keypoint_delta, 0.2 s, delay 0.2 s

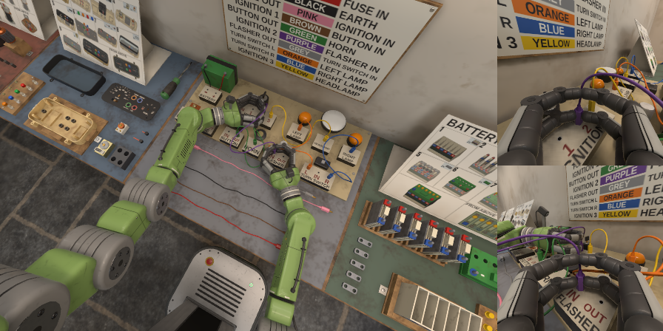R 76 719 323, -26 2 97, 97 0 26, 0, tips 18 -7 131, 18 5 131, -18 11 131, -18 -11 130. L 47 719 471, 96 10 26, 26 1 -97, 0, tips 18 7 132, 18 -5 132, -18 -12 132, -18 10 131. Base. Camera 790, -1 94 34, 100 1 0

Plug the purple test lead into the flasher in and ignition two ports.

R501505499499501500499501500t500515488i500477482m500478484r500522485 L499505499501501495499501504t500483486i500525479m500524482r500478484
